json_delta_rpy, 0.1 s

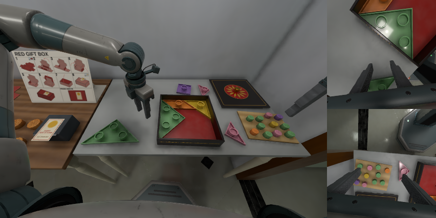R 392 -473 1010, 0 0 -100, 0 100 0, 128. L 461 123 884, 0 0 -100, -66 -75 0, 53. Base. Camera 132 4 1290, 66 5 -75, 7 -100 0

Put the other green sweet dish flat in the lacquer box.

{"left": {"position": {"x": -5.5, "y": 20.7, "z": -1.0}, "rotation": {"roll": -0.3, "pitch": -0.3, "yaw": -5.7}}}
